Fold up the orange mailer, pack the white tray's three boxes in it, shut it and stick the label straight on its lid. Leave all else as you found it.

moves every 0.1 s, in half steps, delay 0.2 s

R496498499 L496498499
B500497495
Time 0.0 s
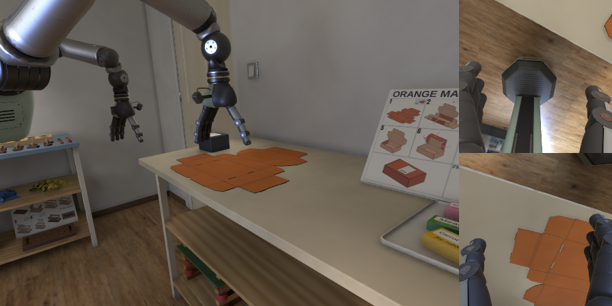C515 R489535438499600500417499556126t500425645i523574647m500574647r477574647e445441383 L390547533499600500583501444126t500576645i523426647m500426647r477426647e323450552

B501488482
B501477466
B501467452
B501460440
L503498492 B501456434
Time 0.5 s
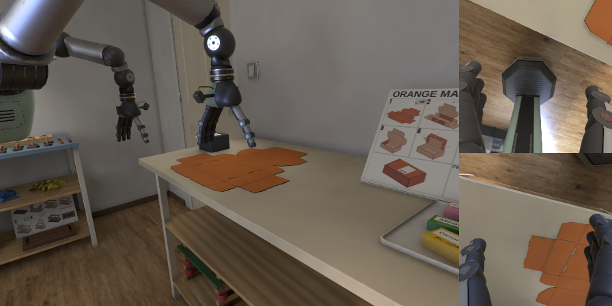C515 R493535424499600499422500562126t500425645i523574647m500574647r477574647e446441374 L402547525499600499579500438126t500576645i523426647m500426647r477426647e334450549

B500455433
B500458438
B500465447
B500474459
B500485475
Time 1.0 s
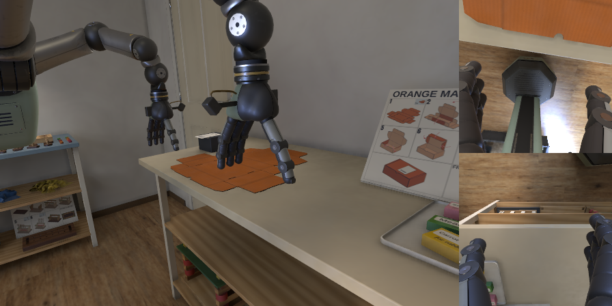C515 R505536366499600501439499579126t500425645i523574647m500574647r477574647e446441331 L440547486499600501562501421126t500576645i523426647m500426647r477426647e378450527

hold
R495494505
hold
hold
hold
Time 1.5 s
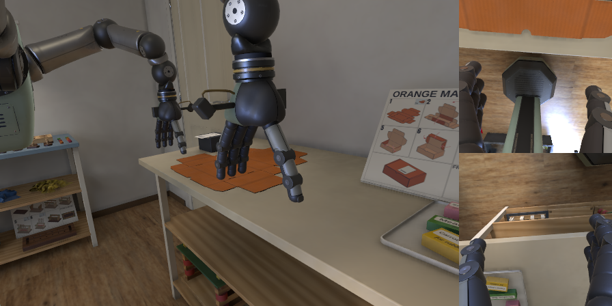C515 R504535352499600500444499583126t500425645i523574647m500574647r477574647e443441316 L447547477499600500557501418126t500576645i523426647m500426647r477426647e392450519

hold
hold
hold
hold
hold
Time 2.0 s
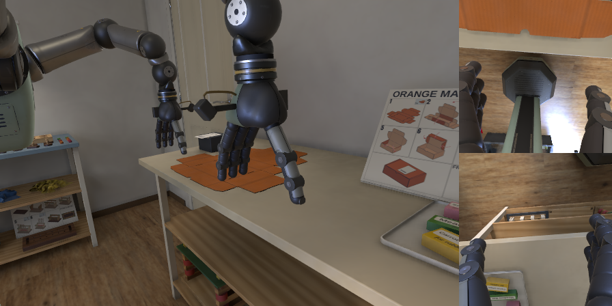C515 R504535352499600500444499583126t500425645i523574647m500574647r477574647e443441316 L447547476499600500557501418126t500576645i523426647m500426647r477426647e392450518

hold
hold
R496498497
R495496495502502500500
R493496495502504498500
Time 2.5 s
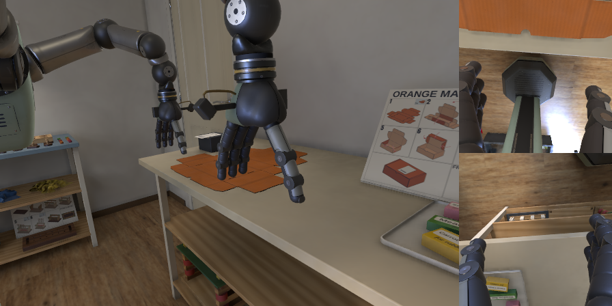C515 R504535352499600500444499583126t500425645i523574647m500574647r477574647e443441316 L447547476499600500557501418126t500576645i523426647m500426647r477426647e392450518

R491498493502504498500
R489498490502504498500
R489498488504506499500
R489498488504506499500
R487498488504506501500
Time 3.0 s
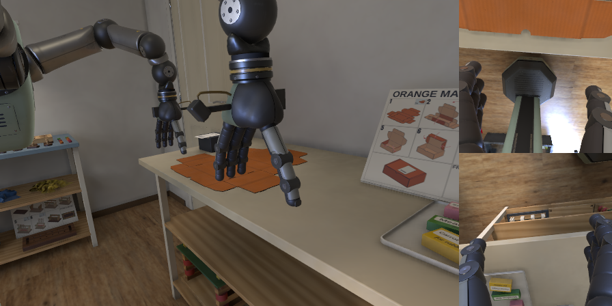C515 R503535349500600503447497585126t500425645i523574647m500574647r477574647e440443312 L447547476499600500557501418126t500576645i523426647m500426647r477426647e392450518

R487500490506506501500
R485502490506508499500
R483502492506508499500
R481504493508508499500
R482508496508508499500e485522480
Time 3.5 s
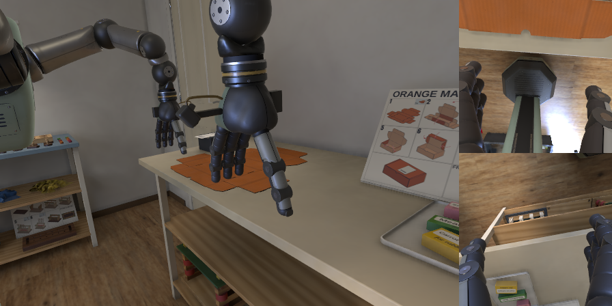C515 R500536347501600508453493588126t500425645i523574647m500574647r477574647e436445309 L447547476499600500557501418126t500576645i523426647m500426647r477426647e392450518

R482510498510508501500e487530478
R480510501510506501500e485530478
R481512506510506501500e485530478
R480514511512506502500e489534480
R479514517512506502500e489538480
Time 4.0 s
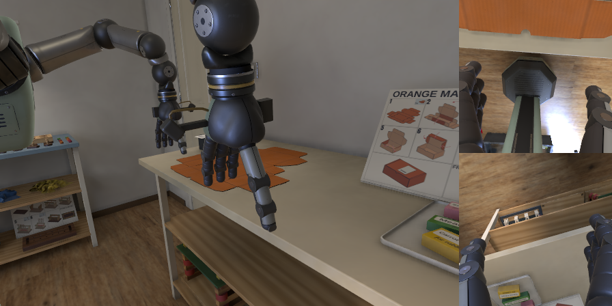C515 R496539346501599517459485590126t500425645i523574647m500574647r477574647e430450303 L447547476499600500557501418126t500576645i523426647m500426647r477426647e392450518

R479514519512504502500e490538483
R481514524514502502500e492538485
R482514530514502502500e494536487
R483514534514502502500e497538490
R483512538514502502500e503542494
